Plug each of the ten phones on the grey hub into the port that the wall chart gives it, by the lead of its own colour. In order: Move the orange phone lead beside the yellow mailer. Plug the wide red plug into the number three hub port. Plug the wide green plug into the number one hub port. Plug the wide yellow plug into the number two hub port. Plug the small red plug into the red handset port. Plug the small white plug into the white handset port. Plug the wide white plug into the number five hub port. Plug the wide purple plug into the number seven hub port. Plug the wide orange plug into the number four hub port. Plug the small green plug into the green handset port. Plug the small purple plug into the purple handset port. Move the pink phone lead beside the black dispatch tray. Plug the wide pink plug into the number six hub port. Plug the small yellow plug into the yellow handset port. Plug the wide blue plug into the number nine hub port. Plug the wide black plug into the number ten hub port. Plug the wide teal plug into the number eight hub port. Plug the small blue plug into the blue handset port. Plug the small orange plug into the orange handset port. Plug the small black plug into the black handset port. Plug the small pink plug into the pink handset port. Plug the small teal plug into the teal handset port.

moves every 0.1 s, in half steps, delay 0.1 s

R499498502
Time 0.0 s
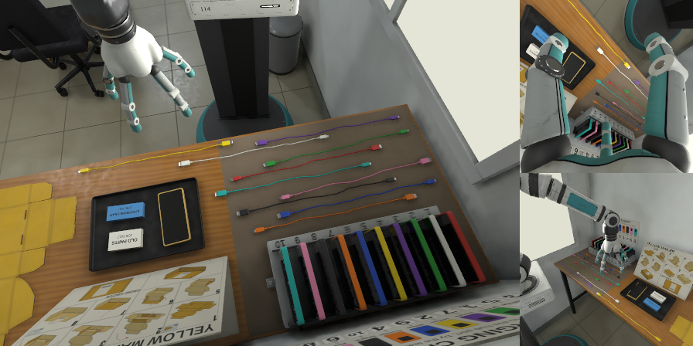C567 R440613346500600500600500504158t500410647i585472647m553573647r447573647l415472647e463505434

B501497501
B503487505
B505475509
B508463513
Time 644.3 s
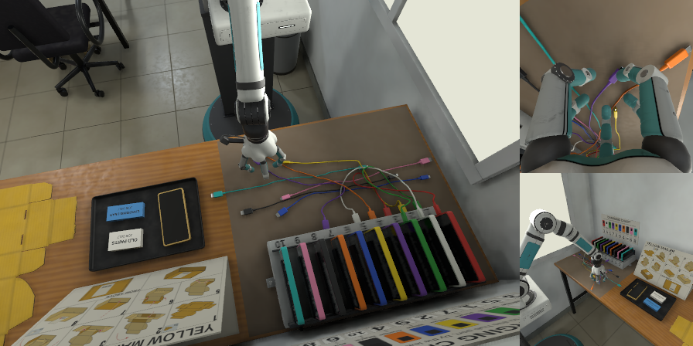C567 R498687338508599492587497549062t500461647i537488648m523531647r477531647l463489646e486550413

R485490508i502499501
Ri499501499
Ri498502498
hold
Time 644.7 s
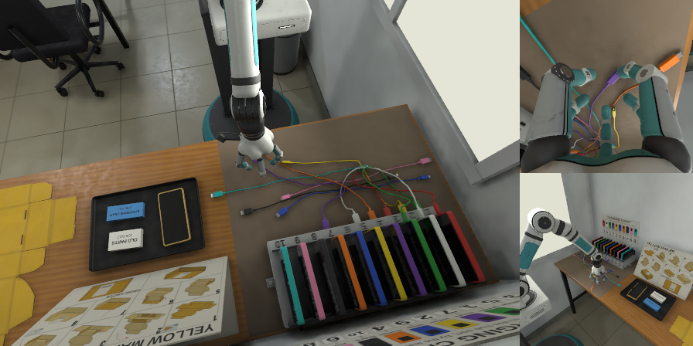C567 R496686339509599491587496549062t500461647i538488648m523531647r477531647l463489646e485549414

R499498502
Ri499500499
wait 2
R500504500500502500500
R500510498500504500500
R500512498500504500500
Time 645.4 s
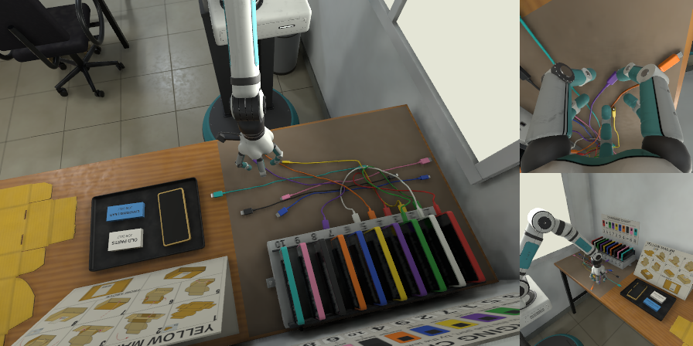C567 R496687339509599491587496548062t500461647i536488647m523531647r477531647l463489646e485549413

R500510498500504500500
R501510498500504500500
R502510500500504500500
R500508500
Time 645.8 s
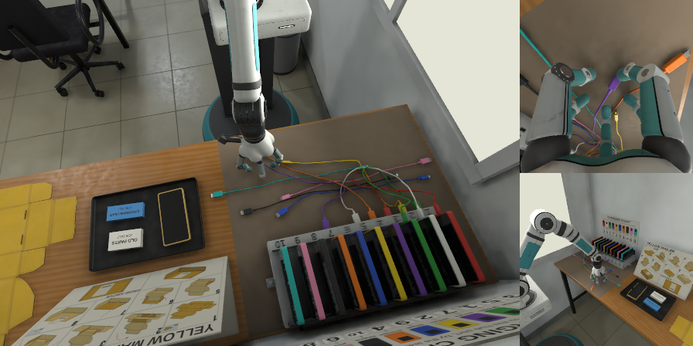C567 R497689339508599492589496546062t500461647i537488646m523531647r477531647l463489646e485551411

hold
hold
Ri501500502
Rt500503500m499498500r501498500l501500501
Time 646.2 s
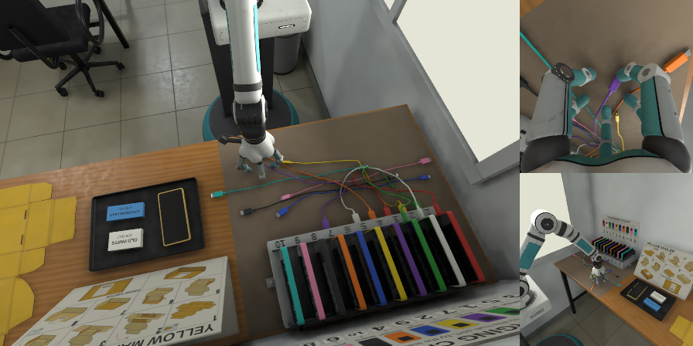C567 R496689338508599492589497545062t500461647i537488645m523531647r477531647l463489646e486551411

R500506502t500506500i502499501m497496500r503496500l504501500
Rm497496500r503496500
Rt500506500m497496500r503496500l505501500
Rt500506500m497496500r503496500l505501500
Rt500506500i502499501m497496500r503496500
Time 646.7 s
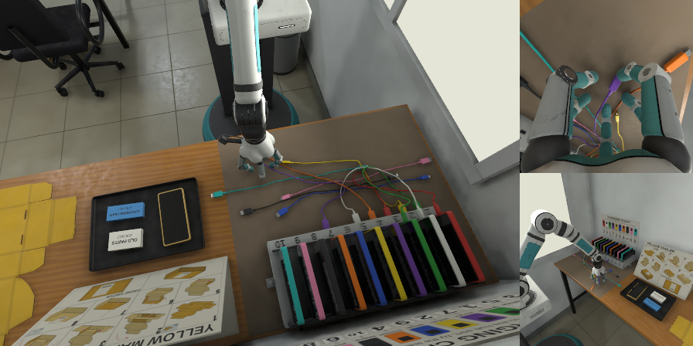C567 R497689338508599492589497545050t500468647i537488645m520527647r480527647l467489647e486551411

Rt500506500m497496500r504496500l505502500
Rt500506500m497496500r504496500l505502500
Rt500506500i503499502m497496500r503495500l505502500
Rt500506500m497495500r503495500l505501500
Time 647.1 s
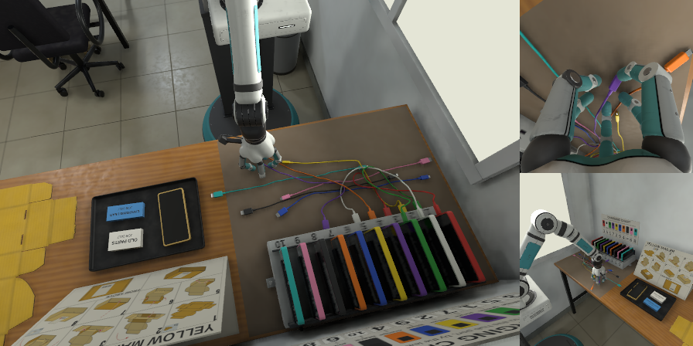C567 R497689338508599492589497545039t500475647i537488645m517523647r484523647l472491647e486551411

Rt500506500m497495500r503495500l505501500
Rt500506500m497495500r504495500l505501500
Rt500506500m496495500r504495500l505502500
Rt500506500m496495500r504495500l505502500
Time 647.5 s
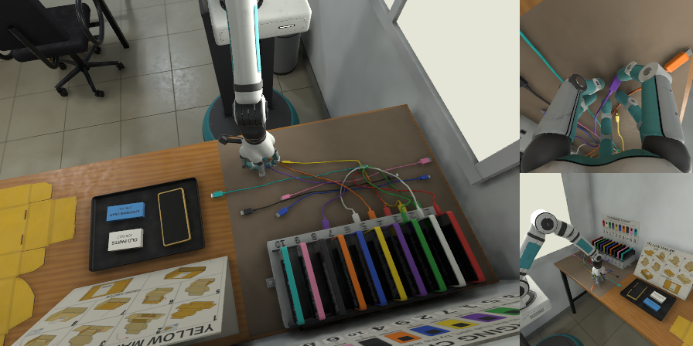C567 R497689338508599492589497545024t500483647i538488645m513517647r488517647l478493647e486551411

Rt500506500m496495500r504495500l505502500
Rt500506499m496495499r504494499l505502499
Rt500506500m496495500r504494499l505502500
Rt500506500m496495500r504494499l505502500
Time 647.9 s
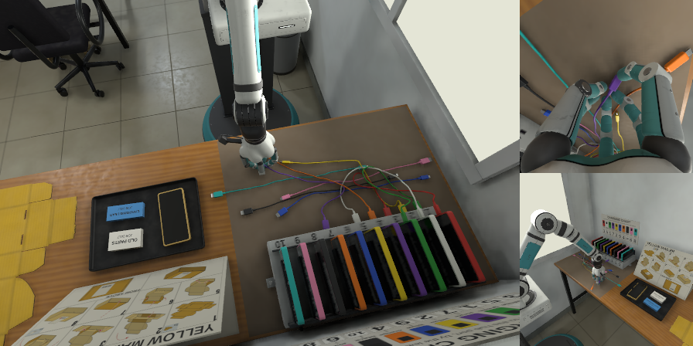C567 R497689338508599492589497545011t500490647i538488645m509512647r491512648l484495647e486551411

Rt500505500m497495500r504494499l505501500
Rt500506500m496494500r505494500l506502500
Rt500501499m499498499r506492501l506502500
Rm499498498r507492499l507502499
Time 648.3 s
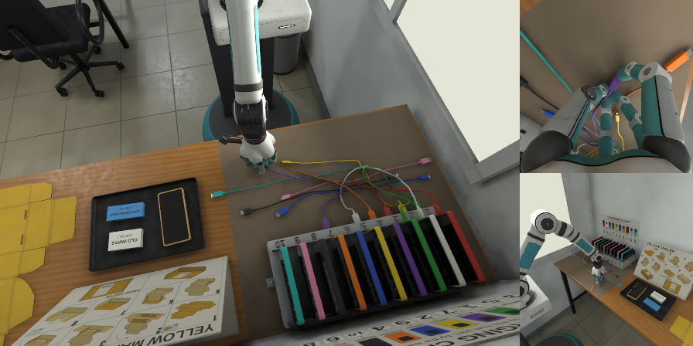C567 R497689338508599492589497545004t500494649i538487645m507510649r493509650l487496648e486551411

Rr507491497l510503500
Rl510503499
Rr504495498l511503498
Rl511503496
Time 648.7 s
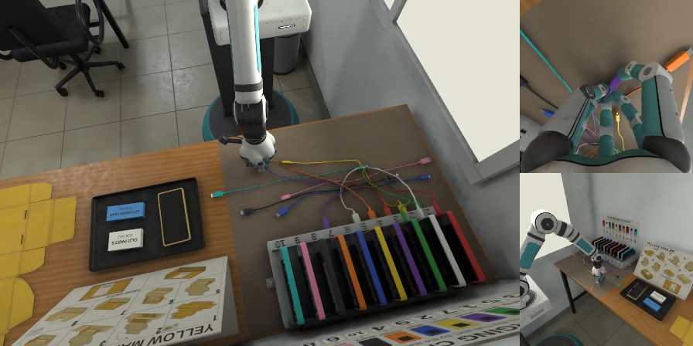C567 R497689338508599492589497545003t500492648i539487645m507509648r495507651l489497652e486551411

Rt500505497i498501500m496495496r506492495l511503494
Rt500509495i493502499m493491494r509487492l516504491
Rt500511494i489504498m490488491r512483489l520506488
hold
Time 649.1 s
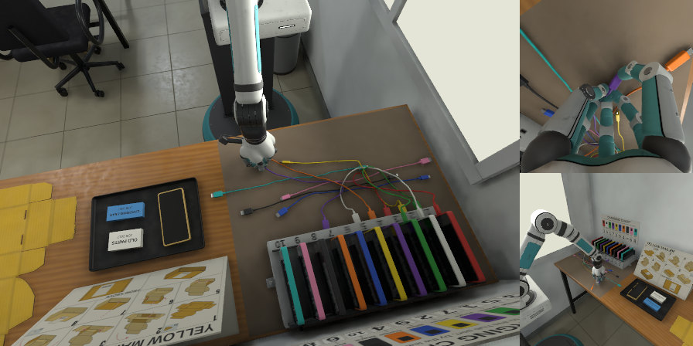C567 R497689338508599492589497545000t500493647i539487645m507508647r497506650l491497651e486551411

hold
hold
Rt500510494
R499508502500498500500
R499508504503496503500
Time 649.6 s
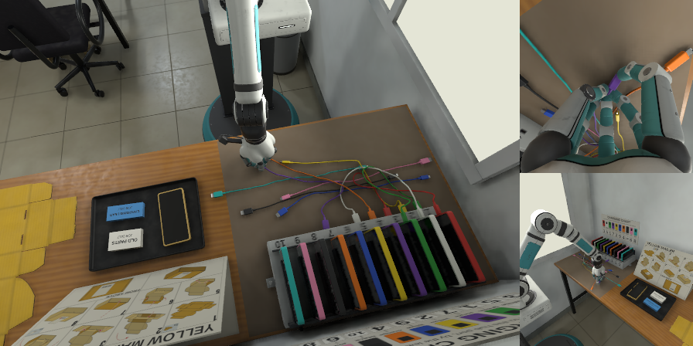C567 R497689338508599492589497545000t500493647i538487645m507507647r497505650l491496651e486551411

R501510504505494503500
R501510504505494503500
R501510504503494503500
R501510504503494503500
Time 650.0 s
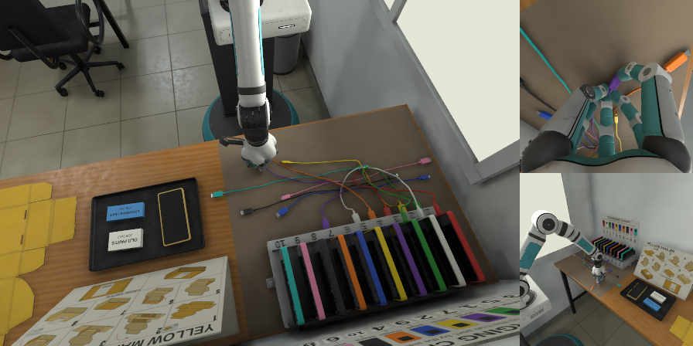C567 R497690338504600496587498549000t500493647i538488645m507507647r497505650l491496651e487552410

R499510506505494503500
R499510506505494505500
R499512506
Ri492502498
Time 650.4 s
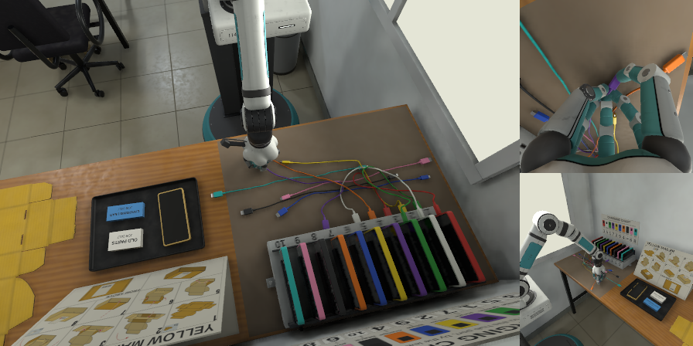C567 R497689338500600499585500552000t500493647i536489645m507507647r497504649l491496651e488553409

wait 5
R499510506
hold
hold
R499508506
hold
R499504506
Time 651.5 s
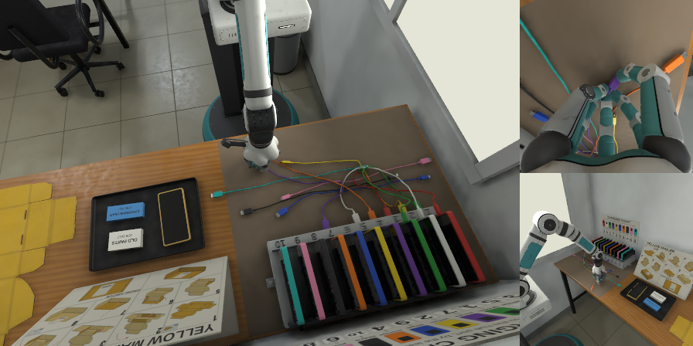C567 R497689338500600499585500552000t500493647i536489645m507507647r497504649l491496651e488553409

R499494506507498504500
R499482504511500512500
R500472500512500516500t500509495i494502498m491491493r508489492l518507490
R502470500512500516500t500508496i496502499m492493495r507490494l516506492
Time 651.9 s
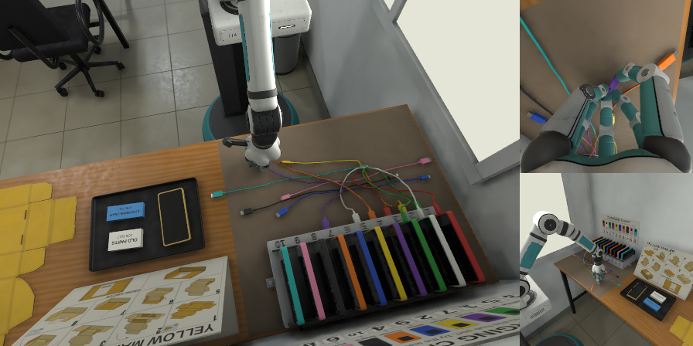C567 R498686339493600505585503552000t500493647i535488646m508507647r497504649l491496651e490554409

R502472500512500514500
R500474500512500514500
R498484500508500508500
hold
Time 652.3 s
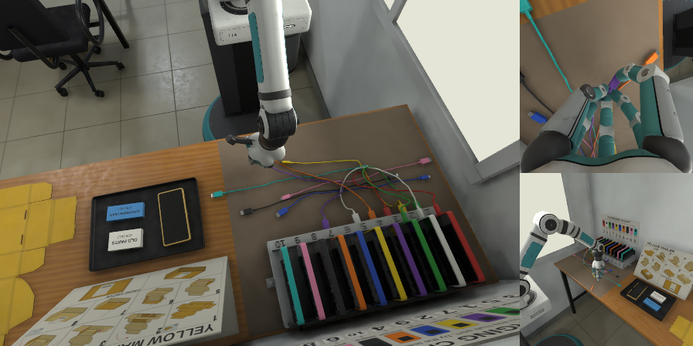C567 R498681339484598513585507553000t500493647i536488646m508507647r497504650l490496652e492555408

hold
R500488500494494499500
R500476500487488497500
R504464501479484497500
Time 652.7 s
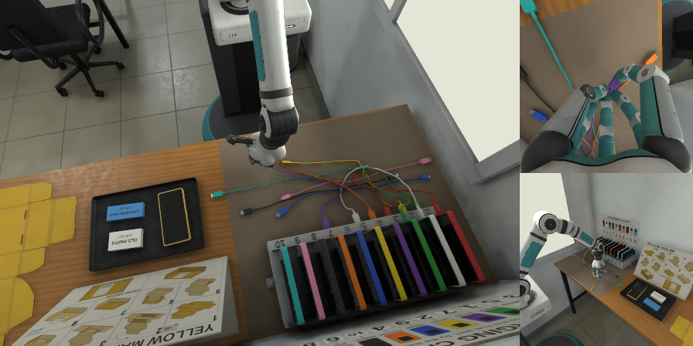C567 R498679338485598508582508556000t500493647i536488646m508507647r497504650l490496652e492552411

R508458500474480496500
R516458498472476497500
R522462497474474496500
R528468497474474496500
